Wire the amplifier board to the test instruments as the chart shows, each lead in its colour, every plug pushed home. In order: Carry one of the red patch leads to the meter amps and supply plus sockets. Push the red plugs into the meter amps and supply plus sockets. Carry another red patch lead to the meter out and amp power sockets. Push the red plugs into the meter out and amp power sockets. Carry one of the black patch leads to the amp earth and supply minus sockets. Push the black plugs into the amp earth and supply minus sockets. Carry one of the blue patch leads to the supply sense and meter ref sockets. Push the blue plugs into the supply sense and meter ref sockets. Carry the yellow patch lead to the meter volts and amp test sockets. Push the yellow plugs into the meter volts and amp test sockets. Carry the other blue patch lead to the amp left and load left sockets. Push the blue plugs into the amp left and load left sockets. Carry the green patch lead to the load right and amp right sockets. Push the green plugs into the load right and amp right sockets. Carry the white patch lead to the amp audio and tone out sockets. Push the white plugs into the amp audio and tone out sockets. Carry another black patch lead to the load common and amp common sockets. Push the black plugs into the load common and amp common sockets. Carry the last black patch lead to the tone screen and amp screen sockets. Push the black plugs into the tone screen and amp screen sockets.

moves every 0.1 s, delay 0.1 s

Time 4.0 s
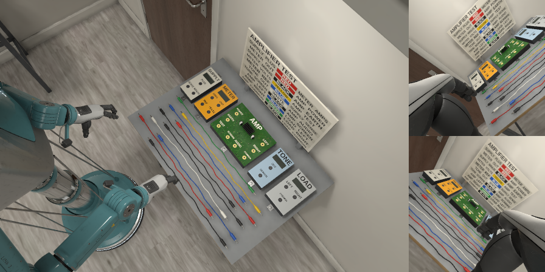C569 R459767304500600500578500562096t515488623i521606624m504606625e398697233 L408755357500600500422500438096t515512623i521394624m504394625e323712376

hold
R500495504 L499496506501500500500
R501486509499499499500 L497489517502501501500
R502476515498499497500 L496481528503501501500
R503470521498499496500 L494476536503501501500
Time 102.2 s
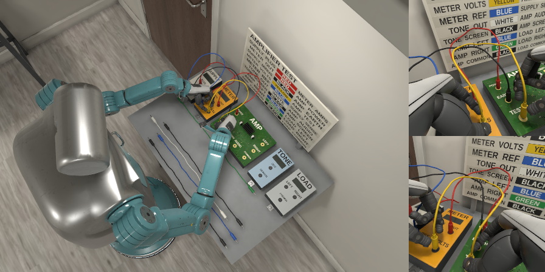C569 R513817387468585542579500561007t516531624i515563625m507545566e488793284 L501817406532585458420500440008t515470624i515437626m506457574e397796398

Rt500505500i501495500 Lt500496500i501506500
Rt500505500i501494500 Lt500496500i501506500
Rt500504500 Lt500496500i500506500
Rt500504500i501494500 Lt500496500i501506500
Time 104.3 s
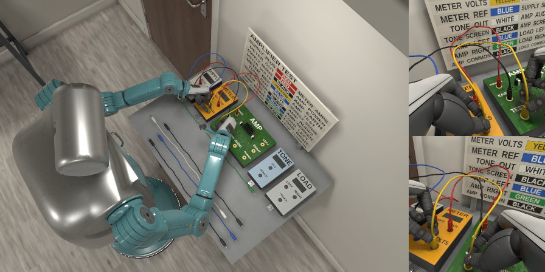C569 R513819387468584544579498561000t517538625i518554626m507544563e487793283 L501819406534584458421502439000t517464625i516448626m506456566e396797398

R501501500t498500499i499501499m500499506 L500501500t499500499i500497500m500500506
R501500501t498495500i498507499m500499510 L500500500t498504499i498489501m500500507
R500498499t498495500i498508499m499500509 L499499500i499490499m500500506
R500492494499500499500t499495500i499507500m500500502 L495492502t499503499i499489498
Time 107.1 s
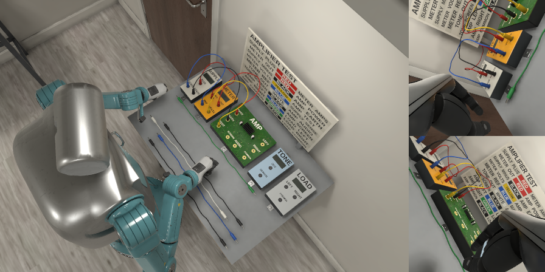C569 R504812333540591505559470575006t515532624i516562625m506543574e458799245 L448812419494590544414518452005t515468624i516438626m506456575e361795401

R498508491485511495500 L489508499507495509500
R498509490484510495500e493506521 L489509499507495509500
R499509490484510495500e496504519 L490510498507496509500
R499510490484510495500 L490510497508496509500
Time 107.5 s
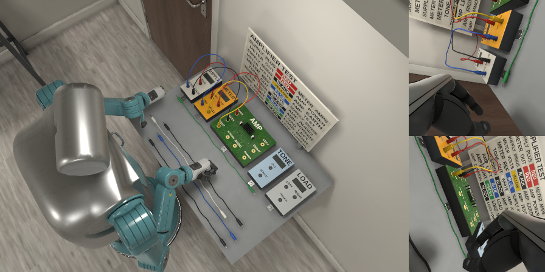C569 R503815328547586478569480570006t515532624i516562625m506543574e453802253 L442815419479583552416512447005t515468624i516438626m506456575e364797398

R499512491484509496500 L489511497508496510500
R499514490484508496500 L488514497508496511500
R499515489483507495500 L488515496508496511500
R499518489483505495500 L488518494509497511500e499506482
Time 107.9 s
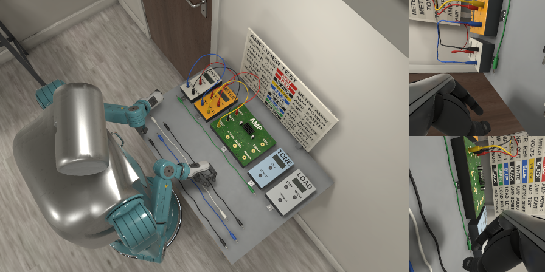C569 R503820322547574453577491563006t515532624i516562625m506543574e451803260 L437820418465572559418506444005t515468624i516438626m506456575e365798395

R499520489485504495500 L487520492510498511500e496507474
R499520491487502495500 L488520491509499509500e494506474
R499518494490501496500 L491517492507500507500e495504478
R499511497495500498500 L495510495e497503486
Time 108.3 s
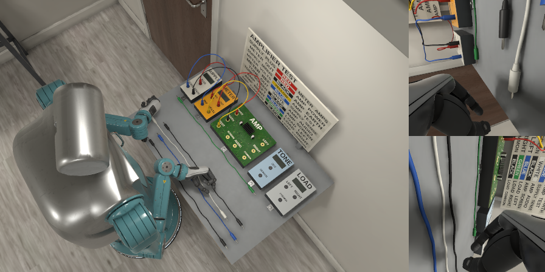C569 R502827317550557435580499560006t515532624i516562625m506543574e450804263 L431827416452557567419501441005t515468624i516438626m506456575e364801386

L498504498501500502500
R500500500500500500500
R500500500
hold
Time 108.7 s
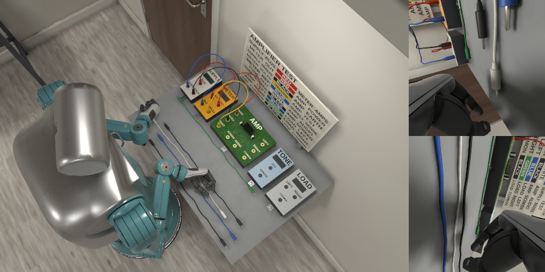C569 R502830316551553432580500560006t515532624i516562625m506543574e450804263 L430830414450553569419500441005t515468624i516438626m506456575e364801382

B498493500
B496479501
B494465501
B493453501
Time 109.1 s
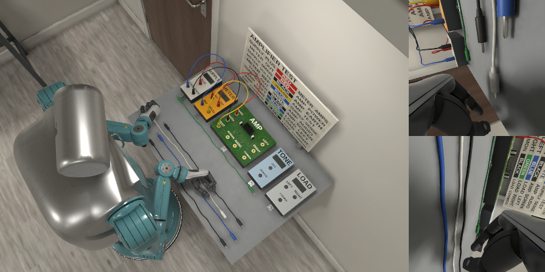C569 R503829313551553432580500560006t515532624i516562625m506543574e452804259 L431830412450553568419500441005t515468624i516438626m506456575e365801378

B491446501
B491444501
B491446501
B492452502
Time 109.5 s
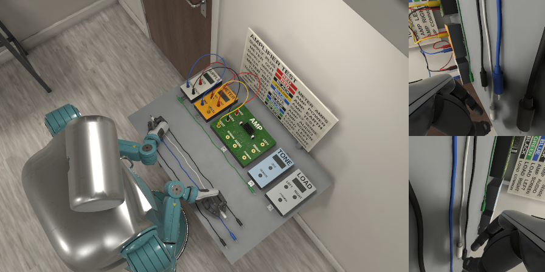C569 R514830292551553432580500560006t515532624i516562625m506543574e462804239 L441830390450553568419500441005t515468624i516438626m506456575e375801358

B494462501
B496474501
B498488500
hold
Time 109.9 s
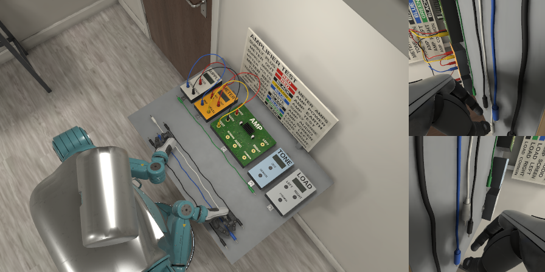C569 R522830276551553432580500560006t515532624i516562625m506543574e470804223 L449829374449553568420500441005t515468624i516438626m506456575e383801341

hold
hold
hold
hold
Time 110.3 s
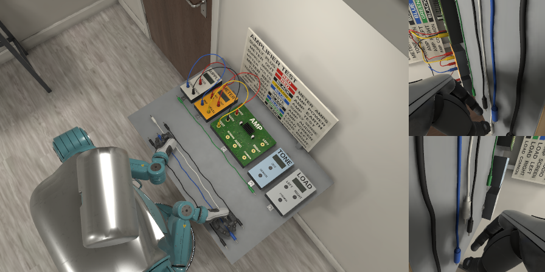C569 R522830276551553432580500560006t515532624i516562625m506543574e470804223 L449830374450553568420500441005t515468624i516438626m506456575e383801341

hold
R502507496 L500507501
R504514492 L501514501
R503514493 L500514501500501500500
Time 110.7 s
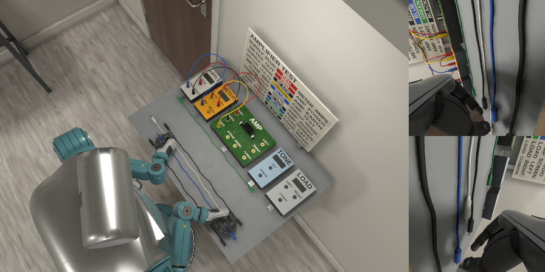C569 R523831276551553432580500560006t515532624i516562625m506543574e471804222 L449831374450553568420500441005t515468624i516438626m506456575e383801341

R502510497 L499510502
R501506499 L499507502
R501504500 L500504501
L500502500
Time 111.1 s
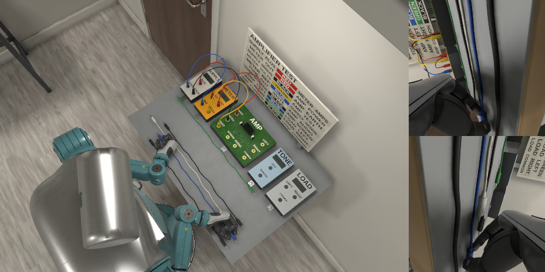C569 R524835274551553432580500560006t515532624i516562625m506543574e471804220 L449835375450553569419500441005t515468624i516438626m506456575e383801341

R500501500
Rt500501500
Ri500500501
Rt501504500i500498501 Lt500498500i500503500
Rt500506500i500495500 Lt500496500i500506500
Ri501493500 Li501506500
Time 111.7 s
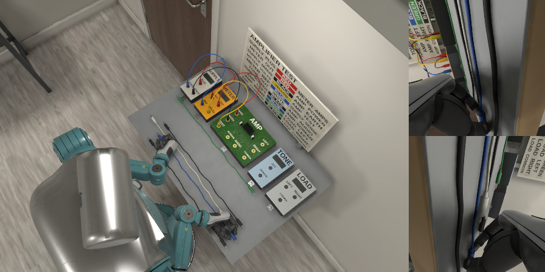C569 R524836274551553432580500560005t515533625i515561626m506543574e471804220 L449836375450553569419500441005t515467624i515439626m506456575e383801341

Rt500505500i501492500 Lt500496500i501508499
Rt501503499i501494498 Lt501499499i501506498
Rt502509497i502491496m500500498 Lt501494498i502510497m500500498
Rt502514495i502486494m500500497 Lt501489496i502514495m500500497
